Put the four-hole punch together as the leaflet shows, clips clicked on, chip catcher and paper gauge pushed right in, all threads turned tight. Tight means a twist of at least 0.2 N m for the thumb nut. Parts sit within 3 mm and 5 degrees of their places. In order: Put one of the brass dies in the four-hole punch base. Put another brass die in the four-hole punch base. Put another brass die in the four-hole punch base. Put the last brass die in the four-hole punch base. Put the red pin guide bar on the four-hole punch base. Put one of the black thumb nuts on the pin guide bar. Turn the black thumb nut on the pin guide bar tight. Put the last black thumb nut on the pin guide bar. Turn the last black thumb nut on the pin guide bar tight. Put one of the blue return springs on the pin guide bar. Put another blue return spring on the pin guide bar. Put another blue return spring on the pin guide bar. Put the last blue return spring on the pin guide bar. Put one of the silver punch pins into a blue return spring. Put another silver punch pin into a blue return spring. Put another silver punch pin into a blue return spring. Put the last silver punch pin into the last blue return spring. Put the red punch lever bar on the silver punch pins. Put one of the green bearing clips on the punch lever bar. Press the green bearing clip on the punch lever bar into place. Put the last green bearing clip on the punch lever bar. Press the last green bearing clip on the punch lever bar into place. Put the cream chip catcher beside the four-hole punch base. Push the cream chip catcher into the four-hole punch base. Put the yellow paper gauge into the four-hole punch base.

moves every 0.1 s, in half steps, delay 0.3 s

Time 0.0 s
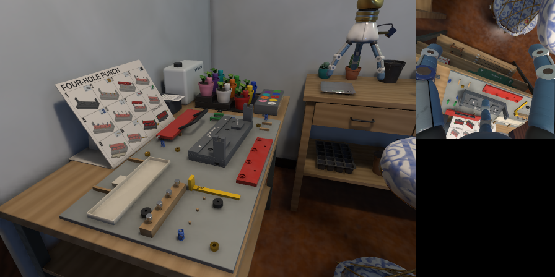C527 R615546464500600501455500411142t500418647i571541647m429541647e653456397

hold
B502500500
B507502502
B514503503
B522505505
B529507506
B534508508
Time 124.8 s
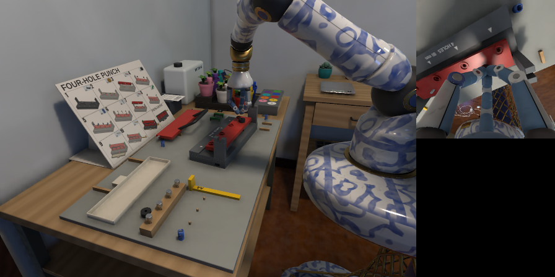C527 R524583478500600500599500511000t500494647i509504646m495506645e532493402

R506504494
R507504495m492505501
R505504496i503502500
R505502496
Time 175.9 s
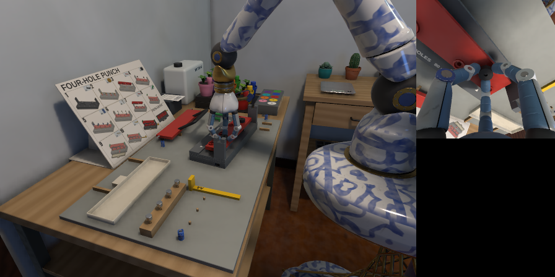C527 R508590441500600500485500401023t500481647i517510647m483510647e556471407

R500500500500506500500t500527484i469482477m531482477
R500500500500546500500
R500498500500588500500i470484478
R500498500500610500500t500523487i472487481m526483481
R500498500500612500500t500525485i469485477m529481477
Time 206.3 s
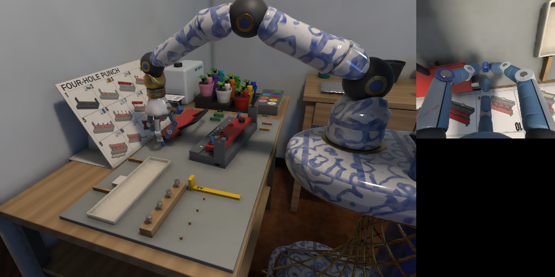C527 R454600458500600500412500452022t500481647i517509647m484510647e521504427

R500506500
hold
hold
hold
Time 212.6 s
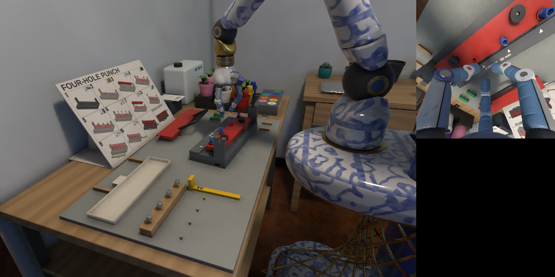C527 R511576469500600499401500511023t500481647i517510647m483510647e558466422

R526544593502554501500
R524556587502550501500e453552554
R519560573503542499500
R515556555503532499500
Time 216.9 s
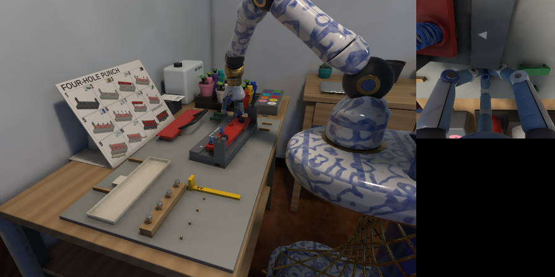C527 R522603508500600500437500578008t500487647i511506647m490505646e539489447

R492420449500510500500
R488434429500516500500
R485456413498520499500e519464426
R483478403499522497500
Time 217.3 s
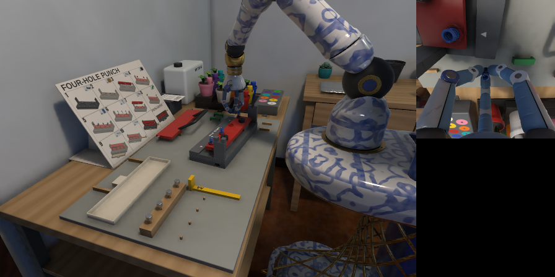C527 R522590505500600500439500579008t500488646i511506647m490505646e543481441

R483500401499522497500
R485514404498520499500
R489524425498516499500
R492526445500512500500
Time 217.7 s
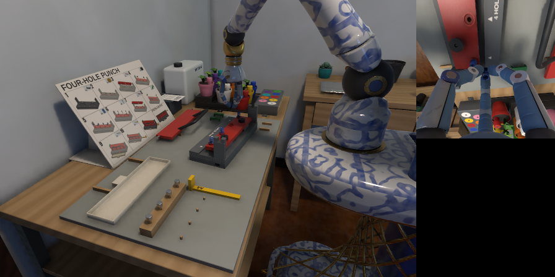C527 R519580488500600501450499587008t500488646i511506647m490505646e548473426

R495516472500508500500i492494496m508496496
R499506490
hold
hold
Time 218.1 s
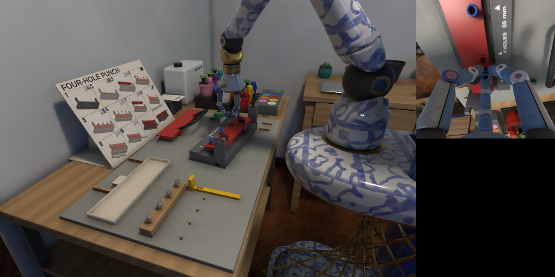C527 R516585471500600501462499592008t500488646i511506647m490505646e549471417

R500508500
R501516498
R499516497
R500510500
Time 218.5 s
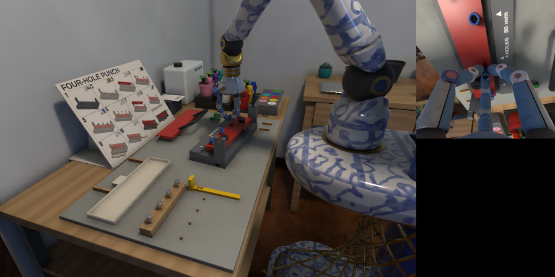C527 R516586470500600500463500593008t500488646i511506647m490506646e549471417

R502508501
R502508501
R500506500
R500506500
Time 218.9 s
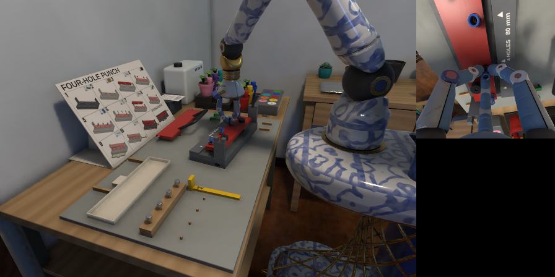C527 R516588470500600500462500593008t500488646i511506647m490506646e547472417

R500504500
hold
hold
Rt500503498i495497497m504498498
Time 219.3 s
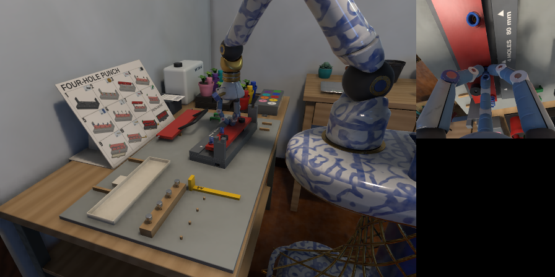C527 R516590470500600500462500593008t500488646i511506647m490506646e546473418

Rt500499500i499500500m501500500
Ri501500500m499501500
Rt500499500i502501500m499501500
Rt500498500i503501500m498501500
Rt500497500i503501500m498501500
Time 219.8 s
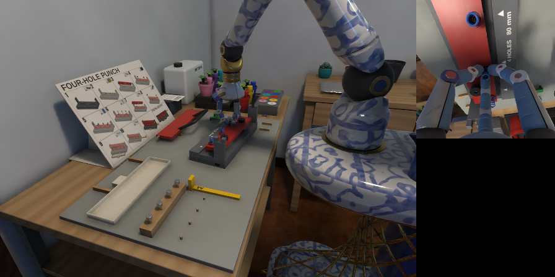C527 R516590470500600500462500593009t500487647i511506647m490506647e546473418

Rt500495500i505503500m495503500
hold
Ri502502500
hold
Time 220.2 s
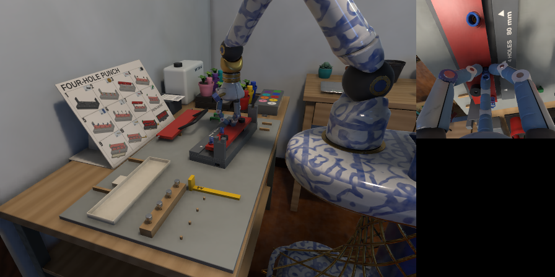C527 R516590470500600500462500593014t500484647i514507647m488507647e546473418

hold
hold
R498484496
R494458490
R485442466500502500500
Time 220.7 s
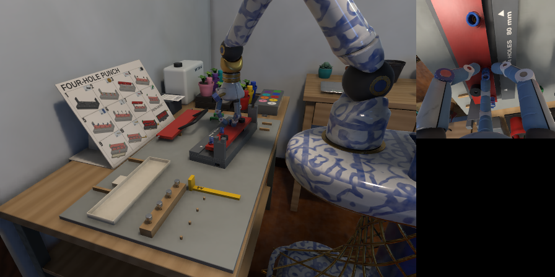C527 R516590470500600500462500593023t500481647i517510647m483509647e546473418

R469444437500506500500
R455458413500508500500e524486445
R448472404498508499500
R447484399498508499500
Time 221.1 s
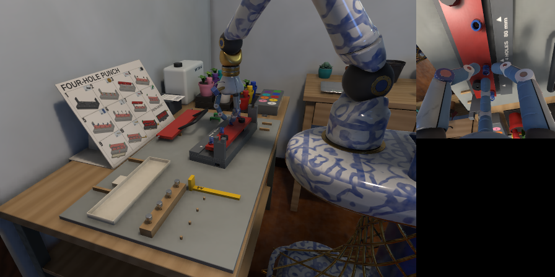C527 R514583467500600500463500593023t500481647i517510647m483510647e551470415

R449492400500508500500
R449498400500508500500
R448502397500508500500
R449506400500508500500
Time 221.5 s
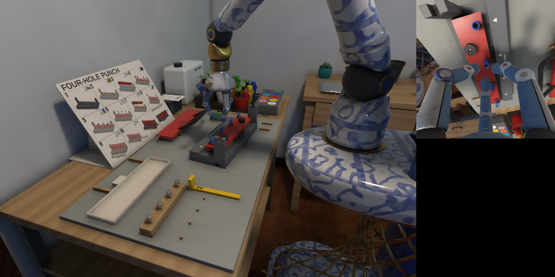C527 R504576448500600500468500595023t500481647i517510647m483510647e555468404

R449512400499510502500e484526447
R447518399499510502500
R449522400499508502500
R450528401497508501500
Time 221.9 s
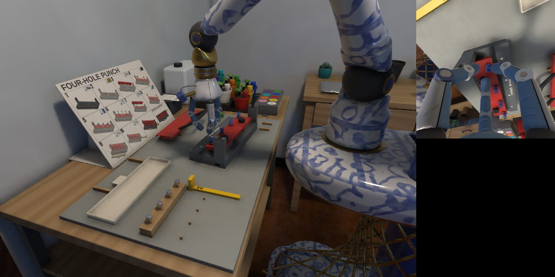C527 R491577424501600501475499597023t500481647i517510647m483510647e552472391

R453534409497508501500
R457540418499506502500
R466538435500504500500
R478528458499504502500
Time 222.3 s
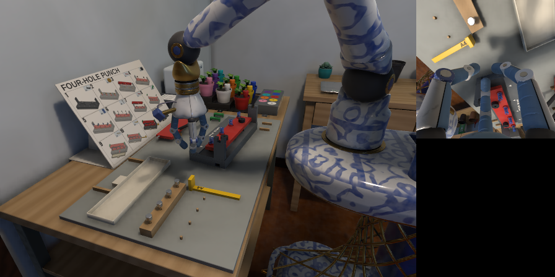C527 R482581405500600500481500598023t500481647i517510647m483510647e549478383

hold
R498502496
hold
hold
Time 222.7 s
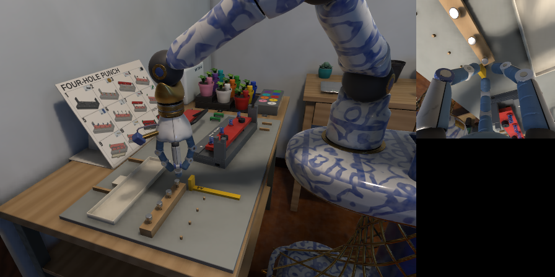C527 R474589391501600501485500599023t500481647i517510647m483510647e543486376

R499510502
R498520499
R498526499
R500526500
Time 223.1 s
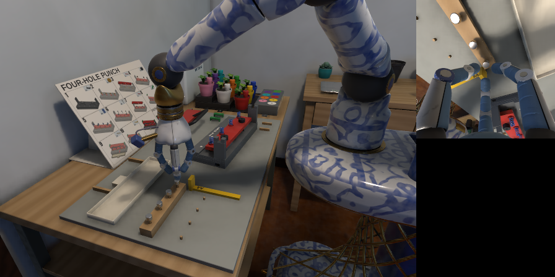C527 R474589390500600500485500599023t500481647i517510647m483510647e543486376

R502522501
R500514500
R500508500
hold
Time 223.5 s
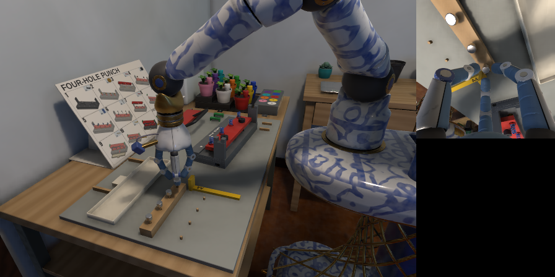C527 R474595390500600500485500599023t500481647i517510647m483510647e541489376

hold
hold
Rt500505500i495497500m505497500
hold
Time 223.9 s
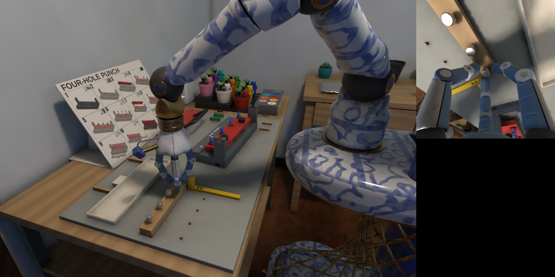C527 R474596390500600500485500599023t500481647i517510647m483510647e541489375

Rt500505500i495497500m505497500
Rt500505500i494497500m505497500
Rt500505500i494497500m505497500
Rt500502499i496498498m503498498
Rt500505497i492495495m508495495
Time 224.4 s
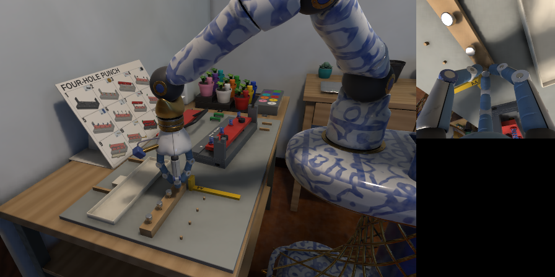C527 R474596390500600500485500599013t500486647i512507647m488507647e541489376

Rt500509494i488492491m513493491
R500488500t500510495i487492492e504500493
R500466500t500510495
R504444509
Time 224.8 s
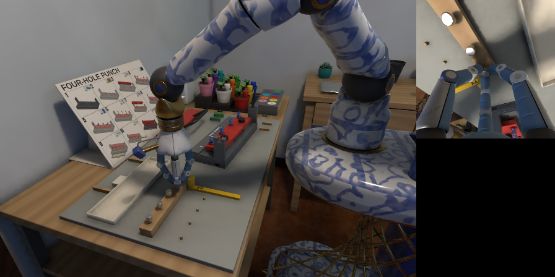C527 R474596390500600500485500599010t500487647i511506647m489506647e541489376

R513430526
R524430550
R538446572501498498500
R545462587
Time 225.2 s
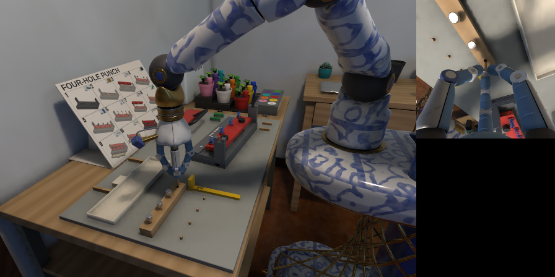C527 R474588391500600500485500599009t500487646i511506647m490506646e543487375

R547470591
R547476591500498500500
R548482594
R548484594501498498500e516478537
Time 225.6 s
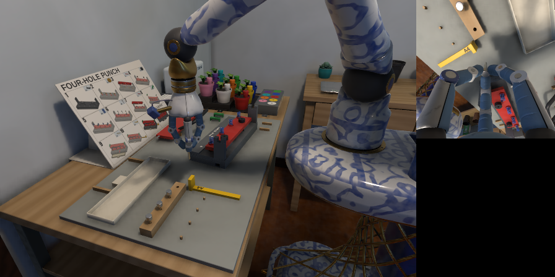C527 R482578407500600500484500599009t500487646i511506647m490506646e550477383

R548486594501498498500e513482535
R549488592e511484538
R550490595501498498500e509486542
R548494594e507490541
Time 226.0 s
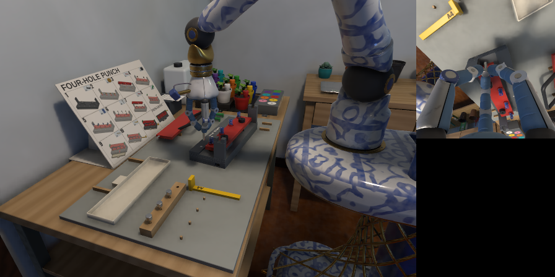C527 R494573429500600500482500598009t500487646i511506647m490506646e555469394

R548496594500498500500e502494540
R548496594
R548498594m511493494
R547502596501498498500
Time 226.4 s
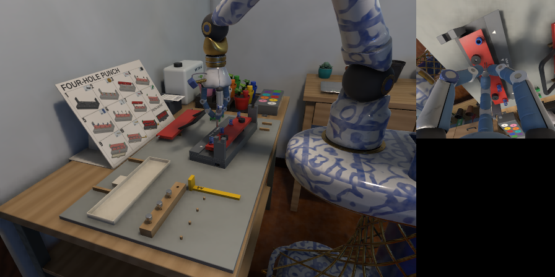C527 R503572446500600500481500598009t500487646i511506647m490506646e557467401

R546504593
R548506594
R547510591502498501500
R542514581
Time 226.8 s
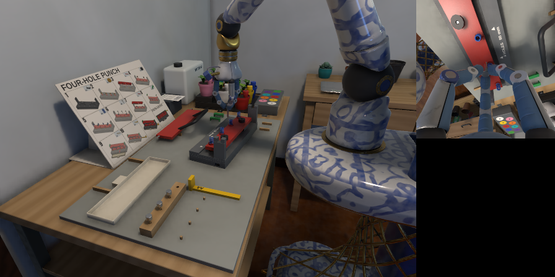C527 R513572466500600499480501598009t500487646i511506647m489506646e556467410

R533514567
R522510542
R510504519
R502500504
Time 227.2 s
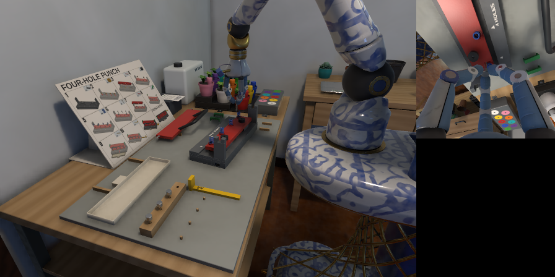C527 R523574484500600500479500598009t500487646i511506647m489506646e553469420

hold
hold
R498502503498500499500
R497504505496500500500
R498504503
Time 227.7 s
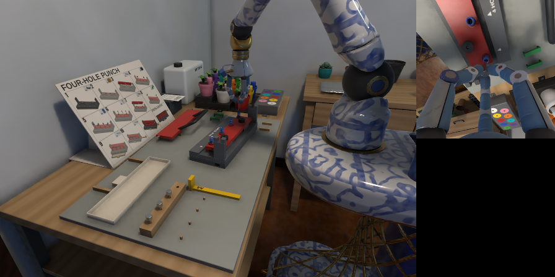C527 R525575488500600500479500598009t500487646i511506647m489506646e552470424

R500504500
R500506500
R500508500
R500508500
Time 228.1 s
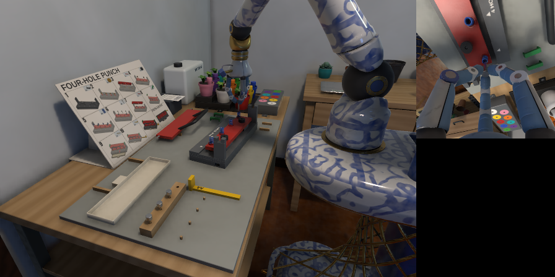C527 R525576489500600498479502598009t500487646i511506647m489506646e551471425

R500510500
R500514500
R502516501
R502516501e487508502
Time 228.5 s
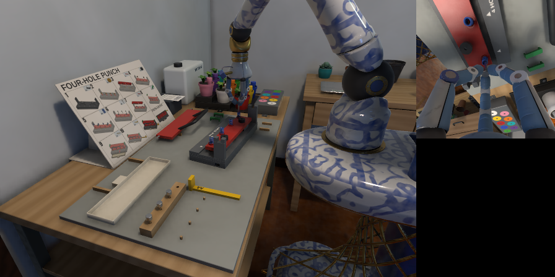C527 R525578488500600498479502598009t500487646i511506647m489506646e550471426

R502518501
R500518500
R500518500
R500514500
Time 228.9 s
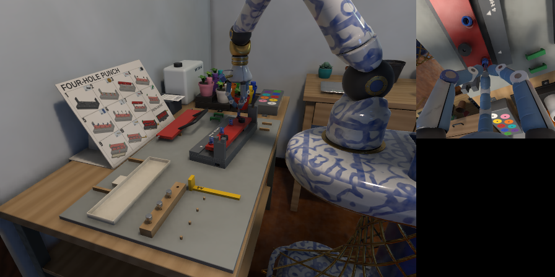C527 R525581489500600498479502598009t500487646i511506647m489506646e547473426

R500512500i488492492
hold
hold
hold
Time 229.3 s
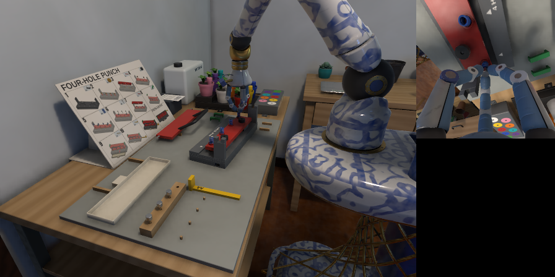C527 R525585489500600498479502598009t500487646i511506647m489506646e546474427

Rt500505498i494496497m506497497
Rt500499500i499500500m501500500
Ri501500500m499500500
Rt500498500i501501500m498501500
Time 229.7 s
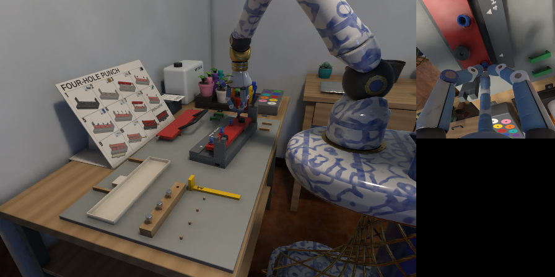C527 R525585489500600498479502598009t500487646i511506647m489506646e546474428

Ri502501499
Rt500498500m498501500
Rt500496500i504503500m496503500
hold
Ri503502500
hold
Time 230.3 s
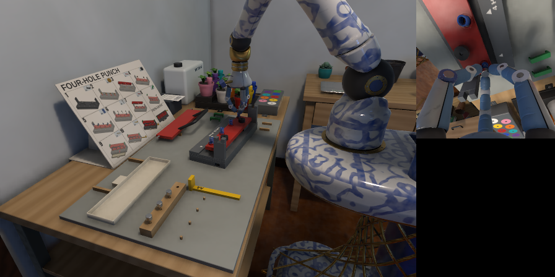C527 R525585489500600498479502598014t500484647i513507646m487507647e546474428

hold
hold
R498486496
R495462488
R485450466500504500500
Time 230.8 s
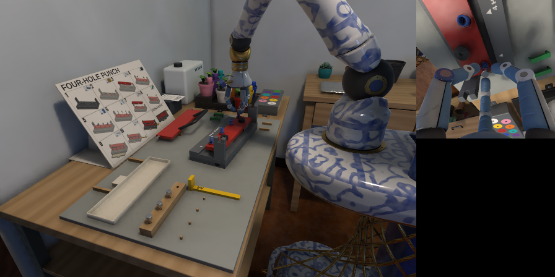C527 R525585489500600498479502598023t500481647i517510646m483509647e546474428

R469454437500508500500
R456466415500508500500
R453478404500510500500
R454488403501510498500e514492443
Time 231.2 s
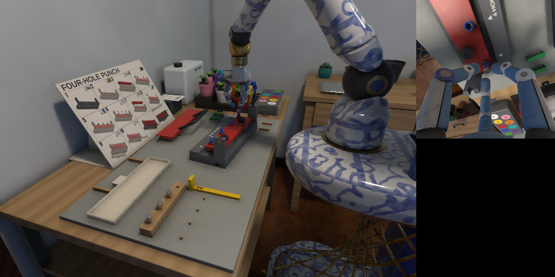C527 R523579485500600498480502598023t500481647i517510646m483509647e549471424

R454494403499510497500e508498445
R451496403498510499500e506500448
R449498402500512500500
R451502403500512500500
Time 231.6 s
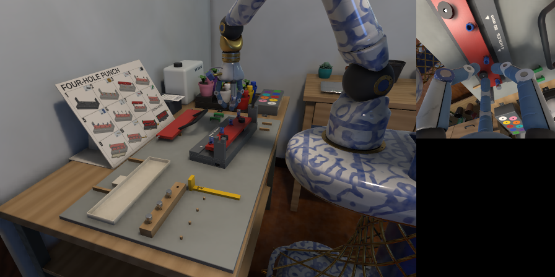C527 R514574466500600499487501599023t500481647i517510646m483509647e554467411

R452506402500510500500
R453508404499510502500
R451508403499510502500
R451510403500510500500
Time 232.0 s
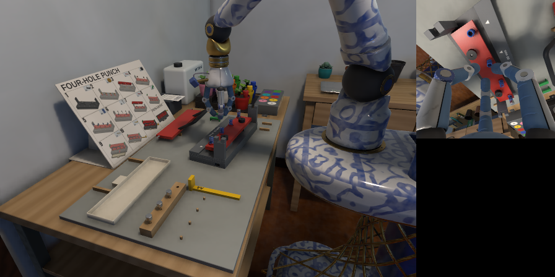C527 R503573446500600499495501600023t500480647i517510646m483509647e555468401

R452514402500510500500e485528445
R452516402500510500500
R453518404500510500500
R453522404499512502500
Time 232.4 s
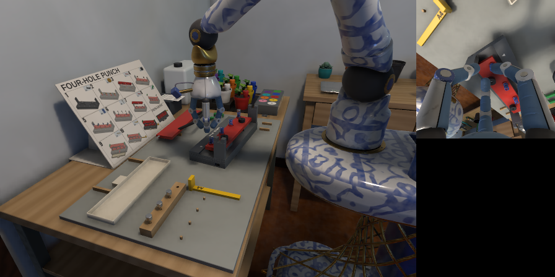C527 R492575425500600500502500600023t500480647i517510646m483509647e554471391

R452524406499512502500
R452528406499510502500
R454532410499508502500
R460534420499508502500
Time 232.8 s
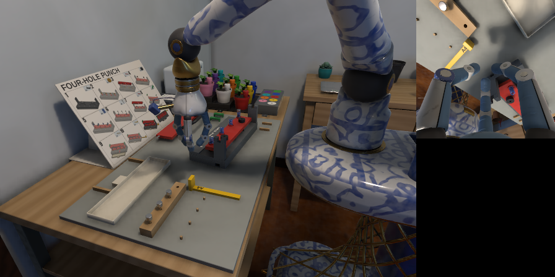C527 R481580402500600500512500599023t500480647i517510646m483509647e548481378

R467530436500508500500
R479522460
R491510483
hold
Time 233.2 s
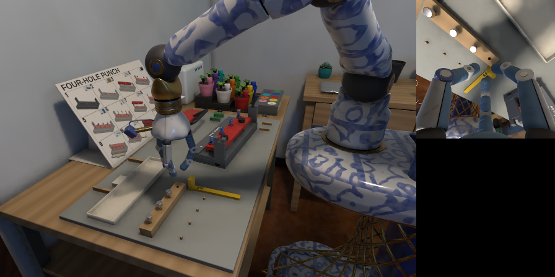C527 R472587384501600500518500598023t500480647i517510646m483509647e543490371

R500498500499500502500
hold
R498506499
R498518496e494514490
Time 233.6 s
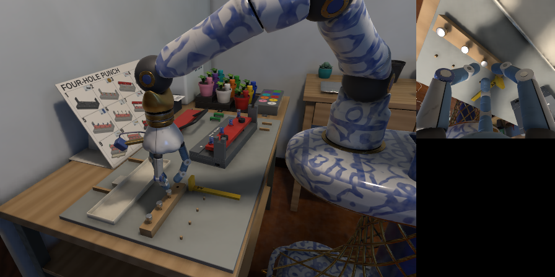C527 R470589380501600500519500598023t500480647i517510646m483509647e543492370

R497526494
R499528497
R500524500
R501518503
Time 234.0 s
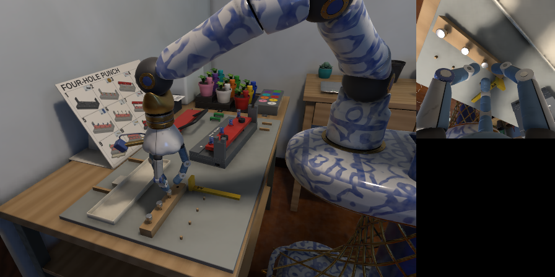C527 R470591380500600500519500598023t500480647i517510646m483509647e542494368

R500512500
hold
hold
hold
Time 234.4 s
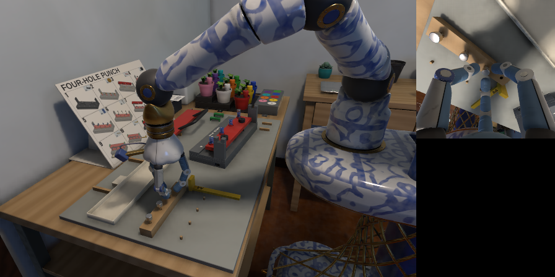C527 R469596380500600500519500598023t500480647i517510646m483509647e541495368

Rt500506500i496497500m505497500
hold
Rt500506500m505497500
Rt500506500i496498500m505497500
Rt500505500i496498500m505497500
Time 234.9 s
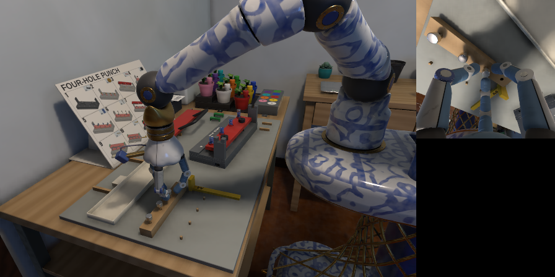C527 R469596379500600500519500598021t500482647i516509647m484509647e540496368

Rt500501499i499500499m502499499
Rt500504497i494496496m507496495
Rt500508495i490494493m511493492
Rt500511495i487493493m513492492
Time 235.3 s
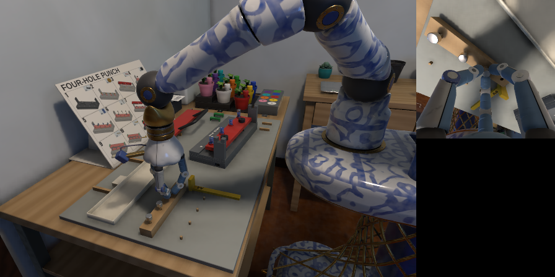C527 R469596379500600500519500598011t500488648i513507647m489507648e541496368

Rt500510495m512493493
R500488500i488494494
R500466500
R506442510i489493494
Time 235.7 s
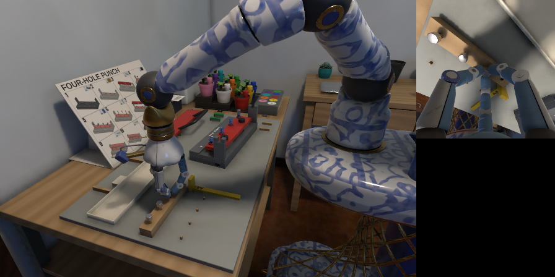C527 R469596379500600500519500598009t500488646i512506646m490506646e540496368

R516428529500502500500
R527430554500506500500
R537446574500508500500
R543462586501508498500e526458531
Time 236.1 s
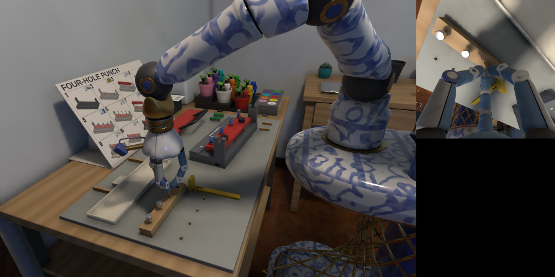C527 R470590380500600500519500598008t500489646i512507646m490506646e543492369

R547472596501508498500e523464532
R547478596501508498500e520466534
R549480597501508498500e518466538
R551482598501508498500e515470538
